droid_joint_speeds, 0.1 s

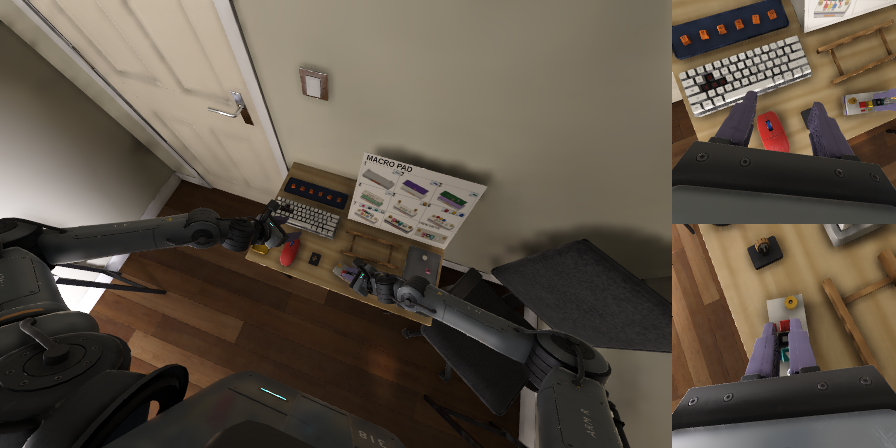R joints 49 31 -105 96 -17 -19 -128, 351 20 66, 14 59 -79, 97 -24 0, 17. L joints 31 74 -71 125 -21 -32 -104, 405 250 201, 51 -29 -81, -50 -87 0, 60. Torso joints 635. Base. Camera 213 19 903, 34 12 -93, 34 -94 0

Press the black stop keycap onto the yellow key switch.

[-0.02, 0.01, -0.02, -0.02, 0.03, 0.01, -0.03, 1.00, 0.00, 0.00, 0.00, 0.00, 0.00, 0.00, 0.00, 0.36, 0.000, 0.000, 0.000, 0.00]
